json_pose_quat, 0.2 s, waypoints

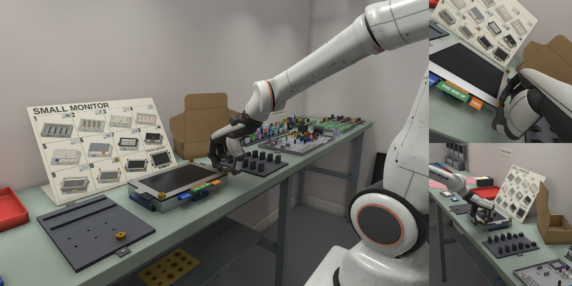R 517 -53 39, 4 0 -100, 100 -9 4, 4, tips 24 49 154, 25 84 156, 9 64 89, -14 60 80, -31 60 72. Base. Camera 11 531 339, 66 -71 -25, -73 -68 -2
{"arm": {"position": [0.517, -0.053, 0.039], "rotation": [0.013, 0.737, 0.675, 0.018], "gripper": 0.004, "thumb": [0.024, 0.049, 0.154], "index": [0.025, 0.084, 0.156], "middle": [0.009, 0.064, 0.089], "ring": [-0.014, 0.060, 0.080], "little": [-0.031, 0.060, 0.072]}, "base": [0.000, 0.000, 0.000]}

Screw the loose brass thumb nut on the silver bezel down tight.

{"arm": {"position": [0.517, -0.052, 0.038], "rotation": [0.017, 0.780, 0.626, 0.013], "gripper": 0.000, "thumb": [0.025, 0.054, 0.152], "index": [0.026, 0.079, 0.154], "middle": [0.009, 0.065, 0.089], "ring": [-0.014, 0.061, 0.080]}}
